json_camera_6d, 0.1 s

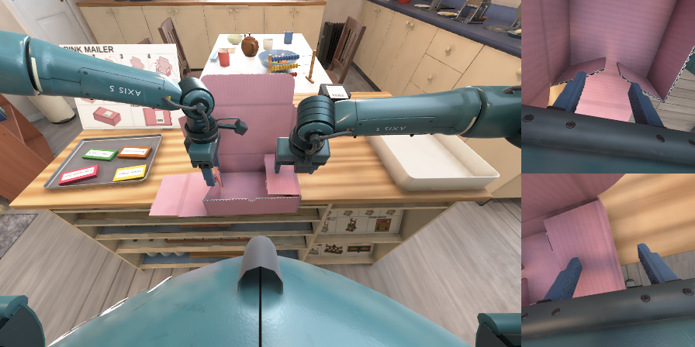R 90 -12 521, -1 38 93, 100 1 1, 80. L -129 -4 526, -2 67 75, -2 75 -67, 61. Base. Head 0 48. Camera 1275, 0 -67 -74
{"right": {"position": [0.090, -0.012, 0.521], "rotation": [0.011, -0.926, 0.377, 1.000, 0.014, 0.006], "gripper": 0.080}, "left": {"position": [-0.129, -0.004, 0.526], "rotation": [1.000, 0.025, -0.001, -0.019, 0.745, -0.667], "gripper": 0.061}, "base": [0.000, 0.000, 0.000], "head": [-0.001, 0.839]}

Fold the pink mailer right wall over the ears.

{"right": {"position": [0.085, 0.001, 0.535], "rotation": [-0.001, -0.924, 0.383, 1.000, -0.004, -0.008], "gripper": 0.076}, "left": {"position": [-0.131, 0.004, 0.532], "rotation": [0.999, 0.033, 0.001, -0.024, 0.736, -0.676], "gripper": 0.062}, "base": [0.000, 0.000, 0.000], "head": [-0.001, 0.839]}
